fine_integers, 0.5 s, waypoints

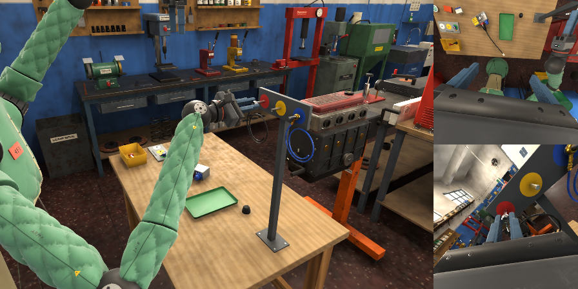R 917 -263 569, 99 17 0, 14 -82 -56, 16. L 729 -41 788, 0 0 -100, 0 -100 0, 110. Camera 489 -1062 865, 32 84 -44, 94 -35 0
91702,-26334,56915,-18659,3985,-17779,1612,72878,-4072,78801,-31399,-15,27,11000

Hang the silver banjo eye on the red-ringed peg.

93010,-26121,56919,-18652,3990,-17783,12,72874,-4091,78802,-31402,-4,41,11000
